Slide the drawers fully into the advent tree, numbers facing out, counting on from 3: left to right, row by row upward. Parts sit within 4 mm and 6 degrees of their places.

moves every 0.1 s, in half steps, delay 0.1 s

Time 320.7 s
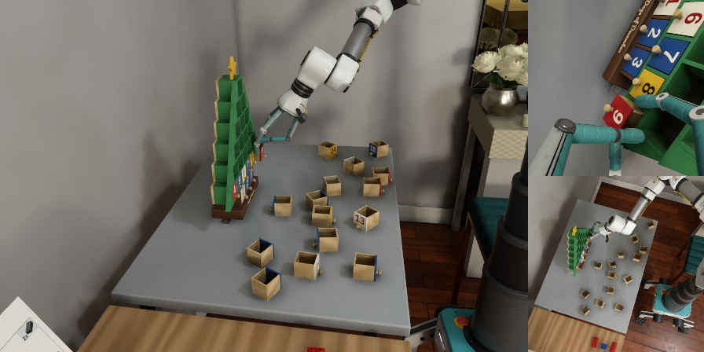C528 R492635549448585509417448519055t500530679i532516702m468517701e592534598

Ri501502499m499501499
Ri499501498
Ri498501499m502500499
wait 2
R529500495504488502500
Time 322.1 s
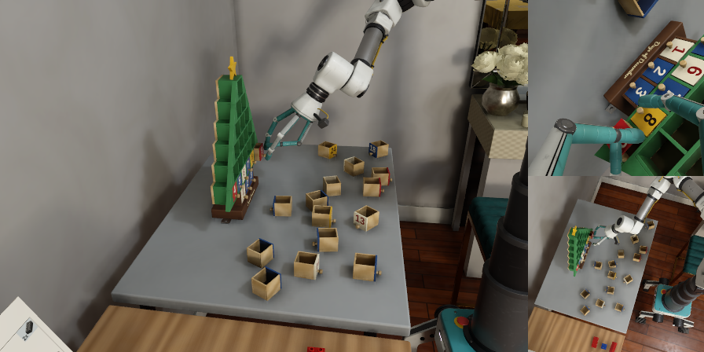C528 R498637542441581496419441495057t500530679i533519700m467518699e598537602

R468496503
R476496504
R484496502
R492498501
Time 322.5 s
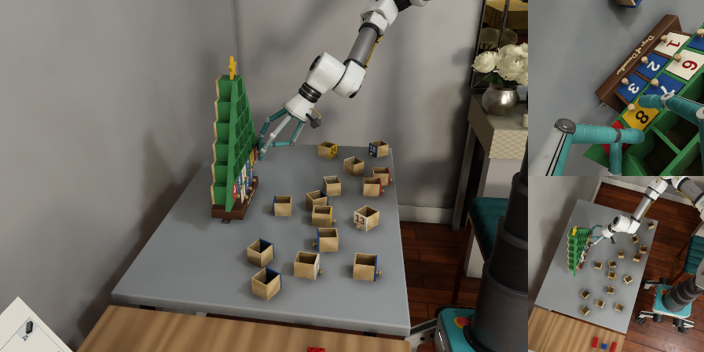C528 R493637543441581496419441494057t500530679i533519700m467518699e595536600

hold
Rm499502501
R500498498m497504501
Rm496506501
Rm495508501
Rm494510501
R519494494m494511501
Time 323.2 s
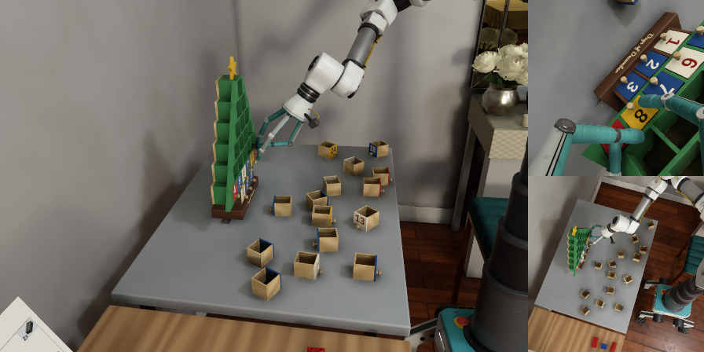C528 R492637543441581496419441495057t500530679i533519700m468517699e595536600

R553488487m494511501
R566486486
R553490487m500498500
Rm504492499
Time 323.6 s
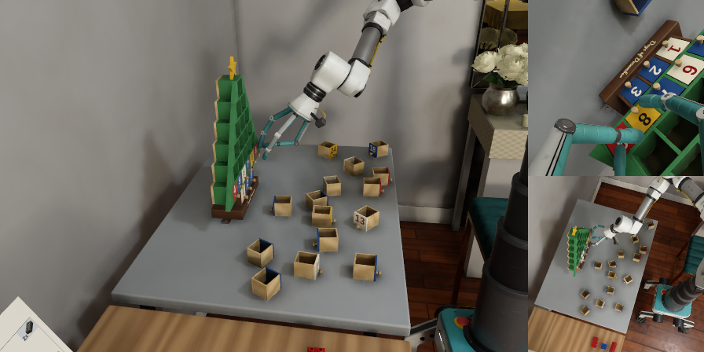C528 R498636541441581496419441495064t500530679i533519700m462528700e598537602

Rm504492499
Rm503495500
Rm502498500
R504496498m501499500
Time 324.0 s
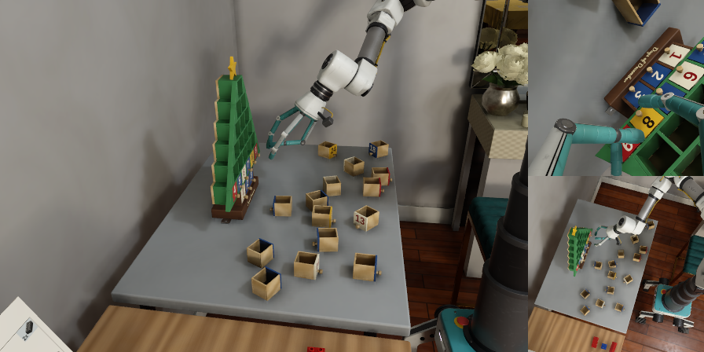C528 R501635541441581496419441494058t500530679i533519700m466520700e600537604

hold
R502498498e498492500
Re498490498
hold
